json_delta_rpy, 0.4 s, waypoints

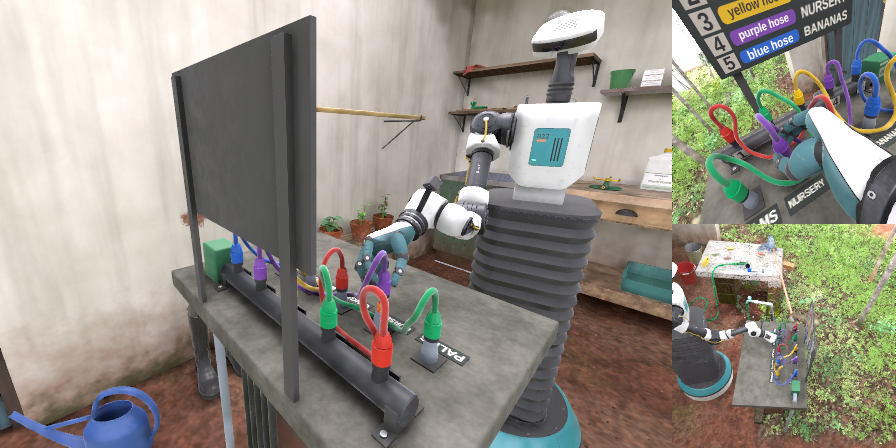R 728 -224 105, 71 41 -58, 53 -85 5, 20, tips 15 33 123, 24 66 125, 6 68 125, -10 43 56, -22 41 51. Base. Camera 1198 -36 358, -81 -51 -29, -54 84 2

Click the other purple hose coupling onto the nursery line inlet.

{"arm": {"position": {"x": -0.8, "y": -1.3, "z": -5.5}, "rotation": {"roll": 1.3, "pitch": 1.3, "yaw": 0.0}, "grip": 0.05, "thumb": {"thumb_x": 2.0, "thumb_y": 21.2, "thumb_z": -8.1}, "index": {"index_x": -2.1, "index_y": -11.3, "index_z": -3.7}, "middle": {"middle_x": -0.2, "middle_y": -12.1, "middle_z": -5.0}, "ring": {"ring_x": -0.4, "ring_y": -0.4, "ring_z": 0.4}, "little": {"little_x": 0.4, "little_y": 0.0, "little_z": 0.1}}}
